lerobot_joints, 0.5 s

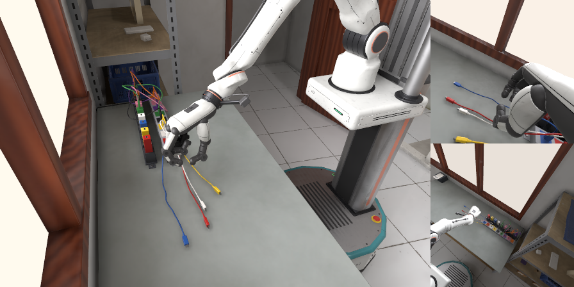R joints -9 38 103 -39 -19 59, 768 194 91, 19 30 -93, 97 11 23, 8, tips 24 46 155, 25 88 156, 9 62 105, -14 57 93, -31 55 84. Torso joints 566. Base. Camera 882 820 651, -25 -76 -61, -95 31 0
{"j1.pos": -8.6, "j2.pos": 37.9, "j3.pos": 102.6, "j4.pos": -39.0, "j5.pos": -19.3, "j6.pos": 58.7, "grip.pos": 6, "thumb_x.pos": 24.2, "thumb_y.pos": 45.9, "thumb_z.pos": 154.8, "index_x.pos": 24.9, "index_y.pos": 87.8, "index_z.pos": 156.4, "middle_x.pos": 9.3, "middle_y.pos": 61.9, "middle_z.pos": 104.7, "ring_x.pos": -14.0, "ring_y.pos": 57.4, "ring_z.pos": 93.5, "little_x.pos": -30.6, "little_y.pos": 55.3, "little_z.pos": 84.5, "t1.pos": 565.7, "forward.pos": 0.0, "left.pos": 0.0, "turn_left.pos": 0.0}

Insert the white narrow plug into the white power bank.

{"j1.pos": -8.8, "j2.pos": 44.7, "j3.pos": 95.7, "j4.pos": -70.6, "j5.pos": -21.4, "j6.pos": 97.2, "grip.pos": 6, "thumb_x.pos": 24.3, "thumb_y.pos": 46.0, "thumb_z.pos": 154.3, "index_x.pos": 24.7, "index_y.pos": 87.5, "index_z.pos": 156.2, "middle_x.pos": 9.1, "middle_y.pos": 61.9, "middle_z.pos": 104.8, "ring_x.pos": -14.1, "ring_y.pos": 57.5, "ring_z.pos": 93.2, "little_x.pos": -30.3, "little_y.pos": 55.2, "little_z.pos": 84.6, "t1.pos": 565.7, "forward.pos": 0.0, "left.pos": 0.0, "turn_left.pos": 0.0}
